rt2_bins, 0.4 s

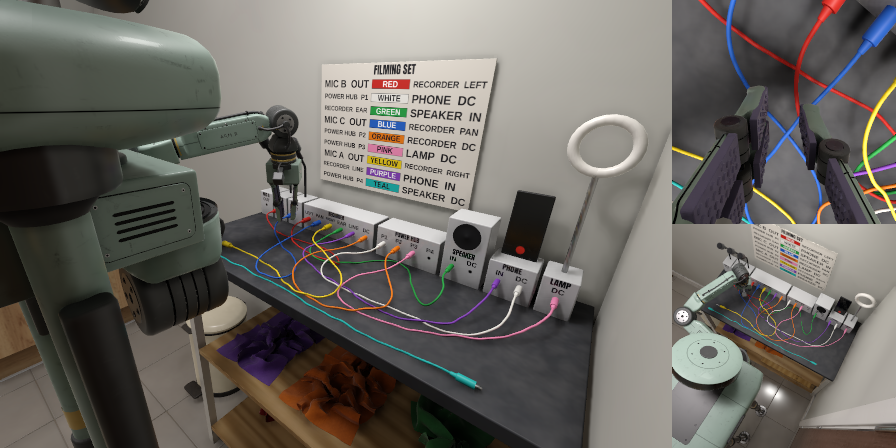R 639 221 943, 9 6 -99, 58 -81 0, 22. Base. Camera 59 -414 1252, 73 58 -37, 63 -78 3

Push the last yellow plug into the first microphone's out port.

0 107 143 126 128 128 183 208 128 128 128
